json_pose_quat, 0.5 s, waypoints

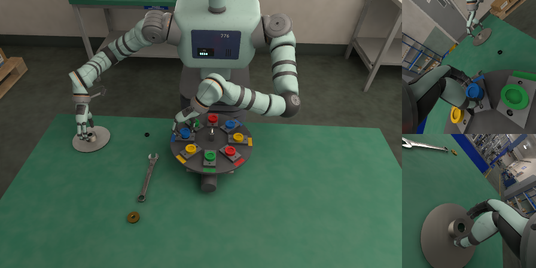R 374 -485 46, 0 0 -100, 100 1 0, 58, tips 12 4 105, 17 75 106, 3 75 105. L 427 -96 122, 0 0 -100, -34 94 0, 29, tips 12 -16 105, 18 -58 105, 3 -58 105. Base. Camera 1142 18 822, -71 -6 -70, -7 100 -1
{"right": {"position": [0.374, -0.485, 0.046], "rotation": [0.002, -0.705, -0.709, 0.000], "gripper": 0.058, "thumb": [0.012, 0.004, 0.105], "index": [0.017, 0.075, 0.106], "middle": [0.003, 0.075, 0.105]}, "left": {"position": [0.427, -0.096, 0.122], "rotation": [0.000, -0.172, 0.985, 0.000], "gripper": 0.029, "thumb": [0.012, -0.016, 0.105], "index": [0.018, -0.058, 0.105], "middle": [0.003, -0.058, 0.105]}, "base": [0.000, 0.000, 0.000]}

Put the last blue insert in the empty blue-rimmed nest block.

{"left": {"position": [0.427, -0.096, 0.114], "rotation": [0.001, -0.172, 0.985, 0.000], "gripper": 0.014, "thumb": [0.013, -0.033, 0.101], "index": [0.017, -0.047, 0.102], "middle": [0.003, -0.054, 0.104]}}
